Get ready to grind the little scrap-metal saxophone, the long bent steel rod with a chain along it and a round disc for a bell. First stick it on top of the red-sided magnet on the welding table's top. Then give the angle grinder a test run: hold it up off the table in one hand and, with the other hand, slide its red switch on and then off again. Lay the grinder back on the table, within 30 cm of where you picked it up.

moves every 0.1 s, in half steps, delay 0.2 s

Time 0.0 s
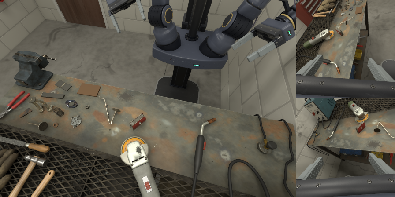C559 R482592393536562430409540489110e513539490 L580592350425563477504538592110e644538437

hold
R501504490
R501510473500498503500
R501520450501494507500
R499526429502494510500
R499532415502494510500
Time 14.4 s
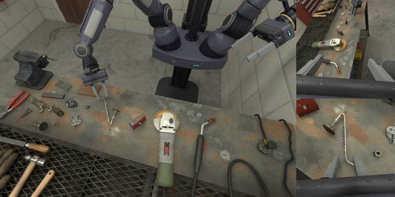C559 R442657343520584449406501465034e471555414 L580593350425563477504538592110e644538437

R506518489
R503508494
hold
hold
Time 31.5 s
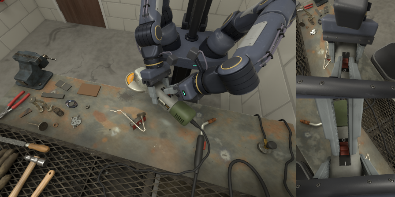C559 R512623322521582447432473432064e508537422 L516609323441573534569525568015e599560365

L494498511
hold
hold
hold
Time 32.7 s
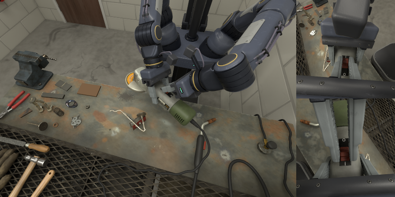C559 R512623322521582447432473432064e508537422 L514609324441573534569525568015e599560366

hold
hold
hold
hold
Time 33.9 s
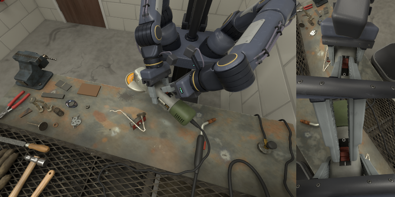C559 R512623322521582447432473432064e508537422 L514609324441573534569525568015e599560366

L510498496
L510500493
L513500490
L514500491
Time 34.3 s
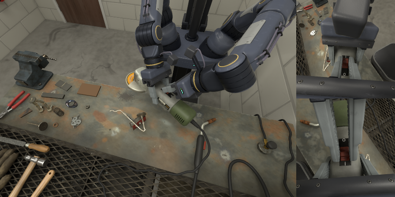C559 R512623321520582447432473432064e509537422 L515609324441573534569525568015e599560365

L510498496
hold
hold
hold
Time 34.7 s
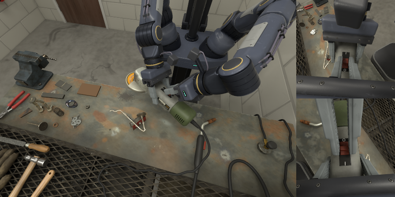C559 R512623321521582447432473432064e508537422 L516609322440573534569525568015e599561365

hold
L504498501499500499515
hold
hold
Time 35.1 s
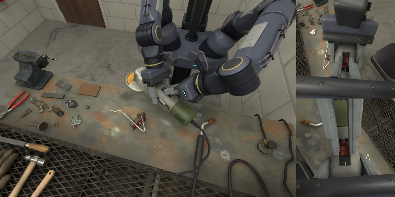C559 R512623321521582447432473432064e508537422 L516609322440573534569525568015e599561365

hold
hold
hold
L504494501
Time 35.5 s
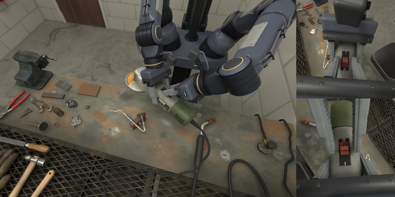C559 R512623321521582447432473432064e508537422 L517609322441573534569525568030e599561365

L513482496
L527468490
L539450483
L548440480
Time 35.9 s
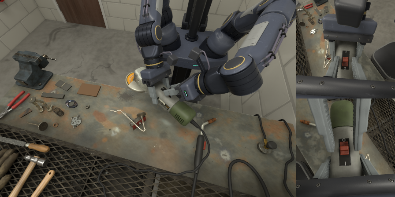C559 R512623321521582447432473432064e508537422 L518607321441573534569524568030e600560365

L548440480
L544446481
L534458485
L521474493
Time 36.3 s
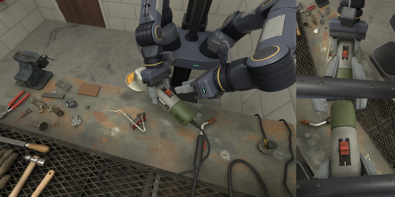C559 R512623321521582447432473432064e508537422 L528594315441573534569525568030e602561364

hold
hold
L501498504
hold
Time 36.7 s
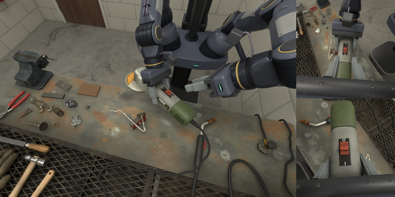C559 R512623321521582447432473432064e508537422 L531591314441573534569524568030e601562363

hold
hold
hold
hold
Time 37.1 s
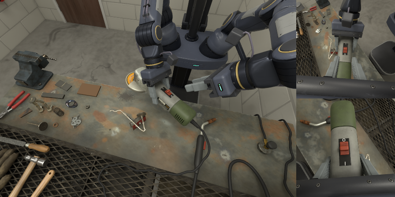C559 R512623321521582447432473432064e508537422 L531591314441573534569524568030e601562363

hold
hold
hold
hold
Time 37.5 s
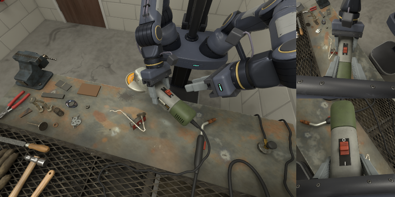C559 R512623321521582447432473432064e508537422 L531591314441573534569525568030e601562363

hold
hold
hold
hold
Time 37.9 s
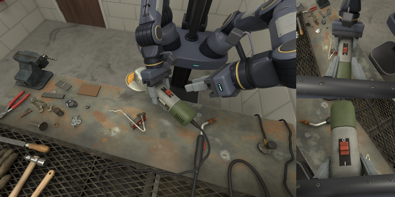C559 R512623321521582447432473432064e508537422 L531591314441573534569525568030e601562363

hold
hold
hold
R501488496500506500500 L518496504499494501500
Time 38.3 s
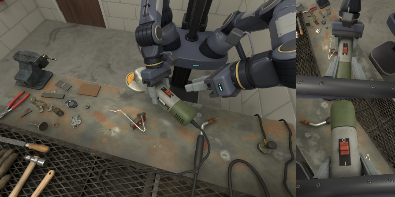C559 R512623321521582447432473432064e508537422 L531591314441573534569525568030e601562363

R503490483501514499500 L537496505499488501500
R505492469504522496500 L562494508500484500500
R507494459506528491500 L578494506500480500500
R507494453506532491500 L591492505500476500500
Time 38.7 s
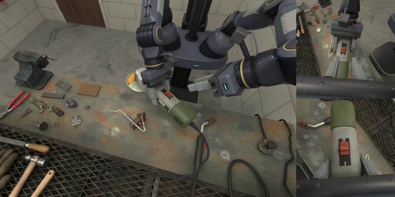C559 R512623319518583446427475436064e512539418 L536590314439573530565525571030e609556367

R506492450506534491500 L598492506500472500500
R505492449507536493500 L602492507500472500500
R505492449506534491500 L598492509500472500500
R504492448506534491500 L588494507500476500500
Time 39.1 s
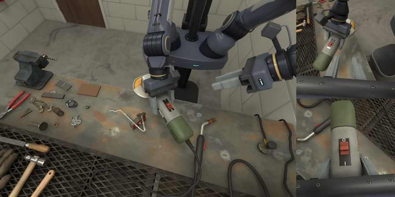C559 R514625306509585448410484458064e523544408 L557589315434573517549525583030e624547379

R504492448507536490500 L575494506499480499500
R504492448507536490500 L554496505500484497500
R505494449506536491500 L534494505501490499500
R504500450506534491500 L517496505500496500500
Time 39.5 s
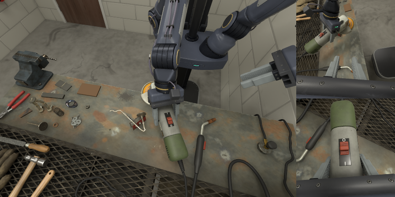C559 R515627296503587451402492480064e531554397 L572588315432573507537526589030e632543389

R507512453506532491500
R505532466503524494500
R503552480501516496500
R500560494
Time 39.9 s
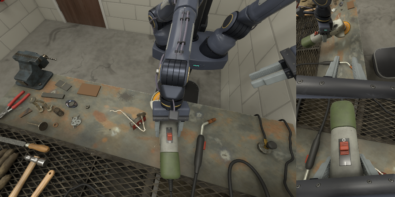C559 R516631285496590456400498505064e535567387 L576588316432573505534525591030e633543390

R499560501
R499554504
R499546507
R499534507
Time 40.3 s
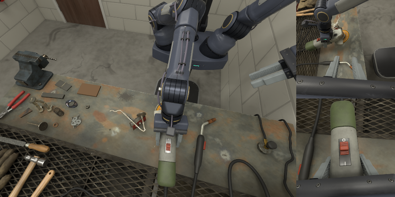C559 R517649283496590456400500509064e535573383 L575588316432573505534525591030e633543390

R499524507
R500516506
R499516507e507522487
R499514507e506520489
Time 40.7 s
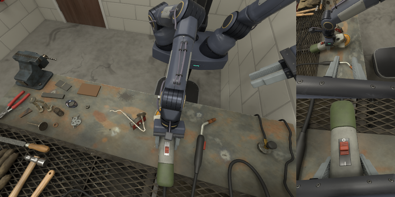C559 R516657283496589455400500509064e536576381 L575588316432573505534525591030e633543390

R499508507e501516490
R499512504501502499500e496512493
R499502507
hold
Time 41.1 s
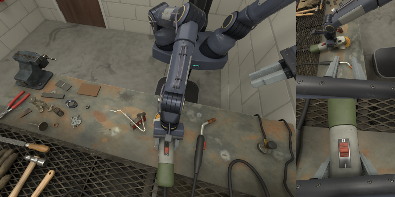C559 R516660283495589456400499509063e537579380 L575588316432573505534525591030e633543390

hold
hold
hold
L497496503
L496496504
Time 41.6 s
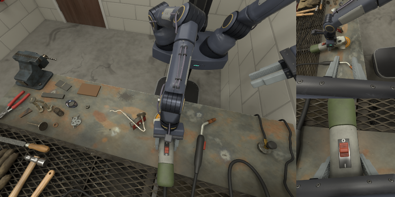C559 R516660283496590456400499509063e536579380 L575588316432573505534525591030e633543390

L496496504
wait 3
R499488504500500500500
hold
hold
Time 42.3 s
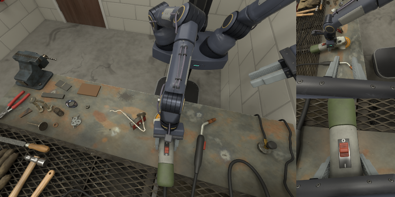C559 R516660283496590456400499509063e537579380 L575588316432573505534525591030e633543390

hold
R500488506
hold
hold
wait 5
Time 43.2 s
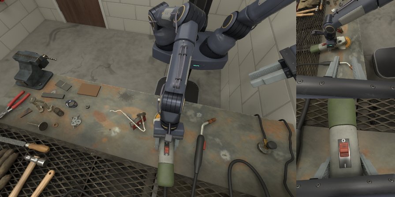C559 R516660283496589456400499508063e537578380 L575588316432573505534525591030e633543390

R499498504500500500528
hold
hold
R499498504
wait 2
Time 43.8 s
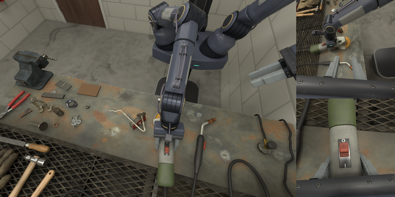C559 R517659283495589455400499508083e537578380 L575588316432573505534525591030e633543390

hold
hold
R499498504
R500490511501502499500
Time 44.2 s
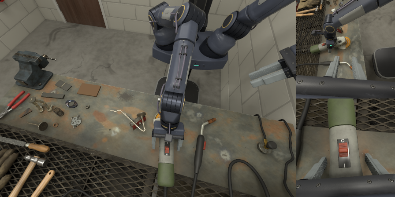C559 R516660283496589456400499508091e537578380 L575588316432573505534525591030e633543390

R500476520
R502452533
R503428542
R504414557
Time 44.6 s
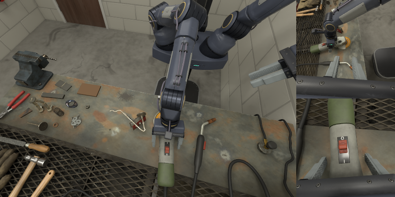C559 R517653287496590456400500509091e538574383 L575588316432573505534525591030e633543390

R502412566
R501422568
R501432562
R501452548
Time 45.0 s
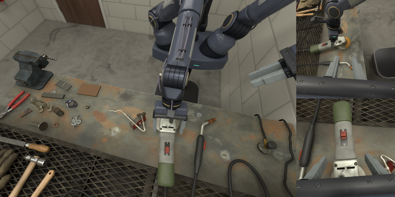C559 R518638299496590456400500509091e540558396 L575588316432573505534525591030e633543390

R500468534
R499484518
R499492507
hold
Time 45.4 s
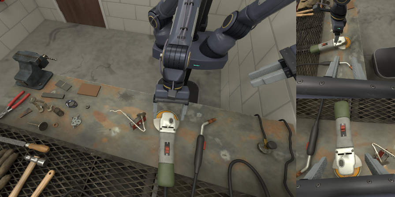C559 R518631306496590456400500509091e540552403 L575588316432573505534525591030e633543389

hold
hold
hold
hold
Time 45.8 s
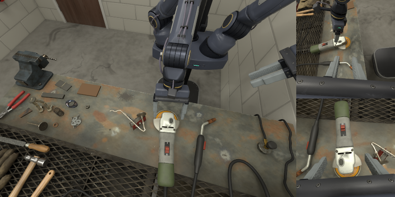C559 R518630306496590456400500509091e540552403 L575588316432573505534525591030e633543389

hold
hold
hold
hold
